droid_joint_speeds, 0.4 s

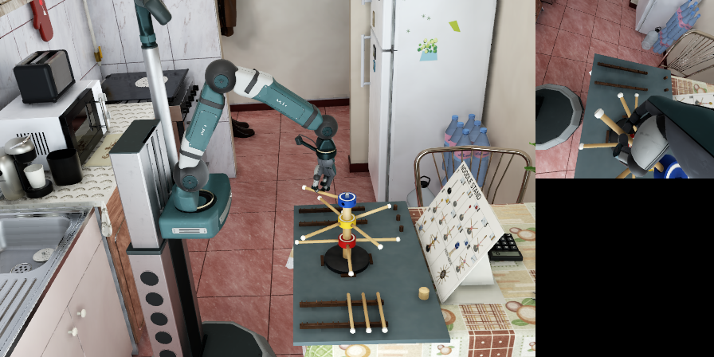R joints -9 17 112 51 -47, 458 51 248, -34 -50 -80, 44 66 -60, 0, tips 18 37 105, 19 55 108, 6 45 62. Torso joints 637. Base. Camera 531 -1475 1192, -13 86 -50, 99 11 -8

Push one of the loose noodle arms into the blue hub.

[0.03, -0.08, 0.11, -0.03, -0.50, 1.00, 0.000, 0.000, 0.000, 0.000, 0.000, 0.000, 0.000, 0.000, 0.000, 0.000, 0.000, 0.000, 0.000]
